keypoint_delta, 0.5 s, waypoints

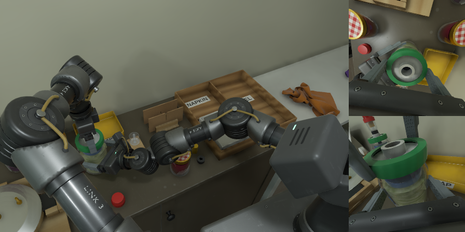R -253 787 554, -86 35 37, 40 0 92, 93. L -260 706 557, 0 100 0, -44 0 90, 90. Base. Camera 855, 2 73 69, 100 -3 0

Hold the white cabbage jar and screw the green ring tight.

R500500500504499511496499491 L500504500613499476386499524 B500500500
